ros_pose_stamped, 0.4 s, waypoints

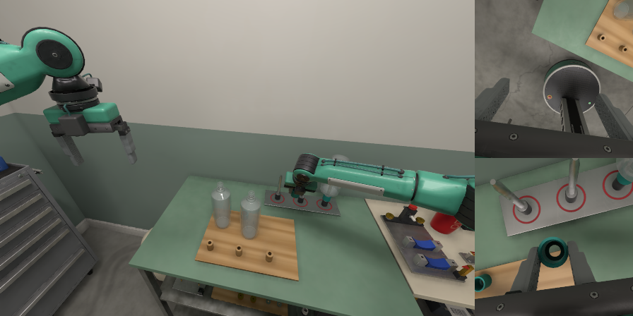R 698 -284 176, 42 -13 -90, -33 -94 -2, 35. L 514 274 479, 0 0 -100, 0 -100 0, 110. Base. Camera 145 -5 706, 84 -5 -54, -6 -100 0
right_pose: {position: {x: 0.6976, y: -0.2835, z: 0.1758}, orientation: {x: 0.960, y: -0.164, z: 0.224, w: 0.030}}
right_gripper: {position: 0.0349}
left_pose: {position: {x: 0.5139, y: 0.2738, z: 0.4791}, orientation: {x: -1.000, y: 0.000, z: 0.001, w: 0.000}}
left_gripper: {position: 0.1100}
base: {forward: 0.0000, left: 0.0000, turn_left: 0.000}

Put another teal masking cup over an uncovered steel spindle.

right_pose: {position: {x: 0.7539, y: -0.3335, z: 0.2231}, orientation: {x: 0.954, y: -0.191, z: 0.227, w: 0.037}}
right_gripper: {position: 0.0290}
left_pose: {position: {x: 0.5140, y: 0.2739, z: 0.4790}, orientation: {x: -1.000, y: 0.000, z: 0.001, w: 0.000}}
